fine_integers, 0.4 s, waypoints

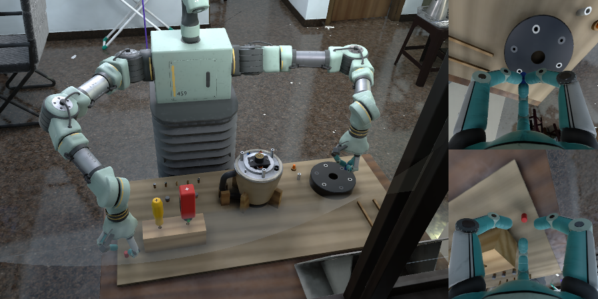R 578 -258 59, 0 -1 -100, -81 -59 0, 40, tips 0 -28 133, 24 14 133, -24 14 133. L 390 505 119, 0 0 -100, -55 -83 0, 7, tips 0 12 132, 10 -5 132, -10 -6 132. Base. Camera 1312 -103 1046, -75 14 -65, 16 99 3
57834,-25758,5923,27961,-14232,63,3980,0,-2840,13303,2380,1388,13263,-2407,1380,13293,39006,50547,11858,30074,-9080,11,709,0,1172,13208,979,-539,13219,-1032,-560,13226,0,0,0

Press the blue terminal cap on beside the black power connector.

57823,-25750,5942,27964,-14233,68,3989,0,-2843,13319,2385,1406,13241,-2411,1393,13285,36398,35871,18933,30019,-9073,-27,0,0,361,12629,-360,178,12199,305,176,12182,-1,1,2
